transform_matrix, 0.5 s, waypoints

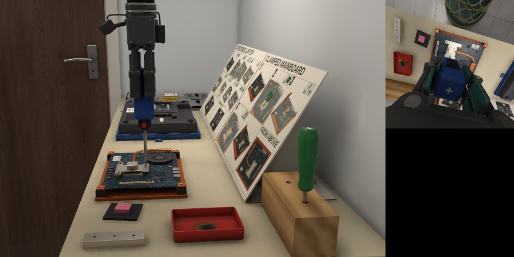R 573 128 219, 0 -1 -100, -29 96 -1, 42. Base. Camera 874 -703 365, -22 94 -26, 97 22 0
matrix: -0.957 -0.289 0.001 0.573 -0.289 0.957 -0.012 0.128 0.002 -0.012 -1.000 0.219; gripper: 0.042
base: 0.000 0.000 0.000

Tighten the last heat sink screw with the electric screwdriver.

matrix: -0.958 -0.288 -0.006 0.574 -0.288 0.958 -0.012 0.128 0.009 -0.010 -1.000 0.210; gripper: 0.036
